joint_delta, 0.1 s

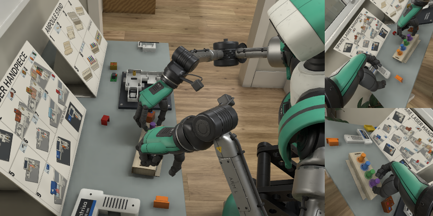R joints 84 23 -62 108 52 -77 32, 532 74 72, -2 6 -100, 73 68 3, 31, tips 15 24 125, 24 69 125, 7 69 126, -10 40 66, -22 39 59. L joints 26 63 29 135 79 -98 17, 443 309 176, 1 0 -100, -96 30 -1, 44, tips 15 -17 124, 24 -76 126, 6 -76 126, -10 -40 66, -22 -39 59. Torso joints 90. Base. Camera 346 774 723, 17 -76 -63, -96 -27 6

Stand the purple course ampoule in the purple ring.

R507497505499507492500503t500499500i500502500m500502500r500501500l500500500 L500500500500500500500501t500500500i500500500m500500500r500499500l500500500 B500500500
